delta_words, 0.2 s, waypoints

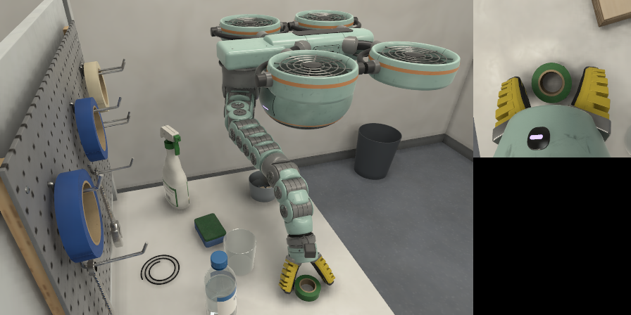R 168 715 525, 13 81 -57, -97 0 -23, 76. Camera 736, 0 55 84, 100 0 0

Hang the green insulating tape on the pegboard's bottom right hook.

R right 1 down 3 tipaway 0 close 1
